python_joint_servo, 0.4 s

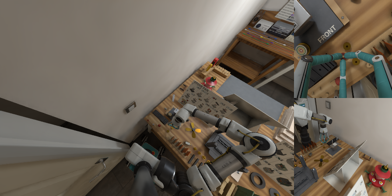R joints 117 31 -124 119 -81 62 74, 387 -58 76, 0 0 -100, -100 -10 0, 7, tips 0 -9 199, 9 5 198, -9 5 198. Torso joints 318. Base. Camera 84 29 1024, 39 26 -88, 54 -84 0
arm.servo_j([2.045, 0.533, -2.160, 2.070, -1.415, 1.090, 1.297])
arm.gripper.move(0.007)
arm.move_thumb(0.000, -0.009, 0.199)
arm.move_index(0.009, 0.005, 0.198)
arm.move_middle(-0.009, 0.005, 0.198)
torso.move(0.318)
base.move(0.000, 0.000, 0.000)

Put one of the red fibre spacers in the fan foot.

arm.servo_j([2.140, 0.608, -2.073, 1.888, -1.226, 1.274, 1.026])
arm.gripper.move(0.000)
arm.move_thumb(0.000, -0.006, 0.198)
arm.move_index(0.005, 0.003, 0.196)
arm.move_middle(-0.005, 0.003, 0.197)
